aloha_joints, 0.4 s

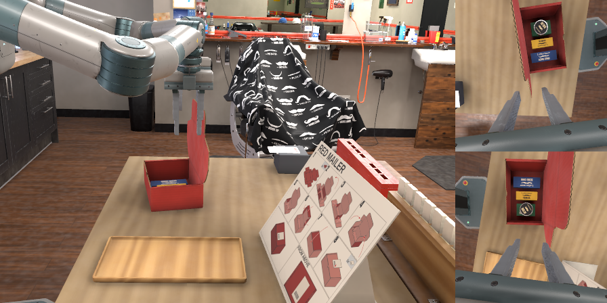R joints 68 34 -72 103 74 -98 -19, 597 -158 255, 0 2 -100, 99 -11 0, 50. L joints 71 27 -72 89 73 -99 -31, 648 136 257, -3 0 -100, -100 -1 3, 50. Torso joints 865. Base. Camera 397 -1377 594, 24 92 -31, 97 -24 3
[1.234, 0.466, -1.258, 1.555, 1.282, -1.730, -0.543, 0.39, 1.195, 0.590, -1.258, 1.790, 1.293, -1.705, -0.330, 0.39, 0.865, 0.000, 0.000, 0.000]

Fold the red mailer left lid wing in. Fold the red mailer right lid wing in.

[1.234, 0.467, -1.257, 1.558, 1.282, -1.731, -0.540, 0.39, 1.248, 0.505, -1.277, 1.554, 1.305, -1.708, -0.583, 0.39, 0.865, 0.000, 0.000, 0.000]
